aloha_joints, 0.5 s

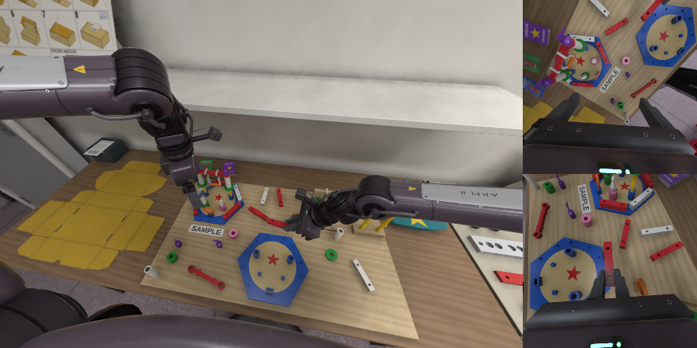R joints 102 46 -124 120 -30 2 79, 416 -32 86, 9 56 -82, 99 -16 0, 15. L joints 146 51 -131 122 -77 30 93, 403 240 250, 0 0 -100, -87 -50 0, 110. Torso joints 689. Base. Camera 134 13 620, 68 11 -73, 16 -99 0
[2.544, 0.890, -2.290, 2.137, -1.349, 0.520, 1.617, 1.00, 1.786, 0.804, -2.160, 2.093, -0.522, 0.037, 1.372, 0.13, 0.689, 0.000, 0.000, 0.000]

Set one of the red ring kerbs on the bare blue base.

[2.543, 0.891, -2.291, 2.139, -1.348, 0.518, 1.618, 1.00, 1.722, 0.734, -2.212, 2.030, -0.463, 0.085, 1.215, 0.00, 0.689, 0.000, 0.000, 0.000]
